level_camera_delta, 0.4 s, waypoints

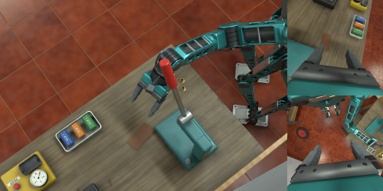R 264 826 793, 0 100 0, -14 0 -99, 94. L -68 1262 407, -46 74 -48, -74 -2 67, 72. Camera 1379, -5 94 33, 100 5 0

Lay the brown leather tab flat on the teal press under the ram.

R500500500 L498567437496513500500
